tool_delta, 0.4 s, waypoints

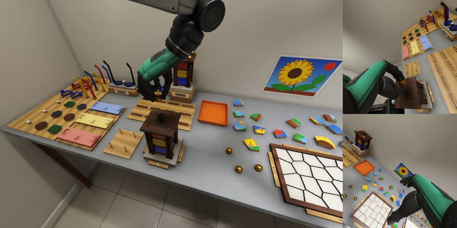R 410 44 188, 0 100 1, 16 -1 99, 96, tips 15 -12 123, 21 106 124, 4 106 125, -13 107 122, -28 104 102. L -46 227 323, 0 100 0, 100 0 4, 14, tips 15 -31 124, 23 -60 125, 7 -61 125, -10 -43 56, -22 -42 51. Base. Head 9 33. Camera 461, -2 68 73, 100 3 0

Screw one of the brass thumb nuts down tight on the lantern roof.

R500501500 L512486532501500462486t501489497i499506498m500505498r500500500l501500500 B500500500
